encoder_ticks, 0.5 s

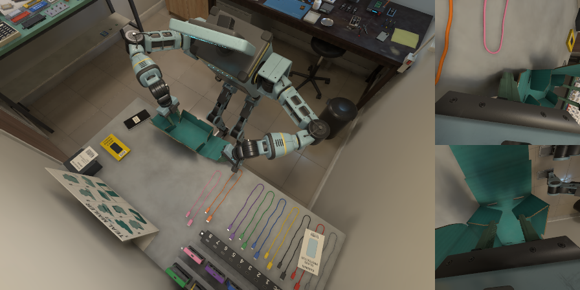R joints 139 31 -102 104 -71 69 -23, 490 -62 924, 0 27 -96, -100 -4 -1, 49. L joints 107 73 -80 116 -82 49 -133, 515 259 878, 34 -56 -75, 4 -79 61, 0. Torso joints 340. Base. Camera 840 504 1883, -34 -27 -90, -61 79 -1
3625,2399,884,3236,1236,2830,1790,49,3271,2877,1136,3366,1120,2610,531,0,340,0,0,2048

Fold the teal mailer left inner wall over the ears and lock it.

3617,2395,877,3233,1232,2830,1790,40,3318,2857,1186,3426,1073,2619,678,0,340,0,0,2048
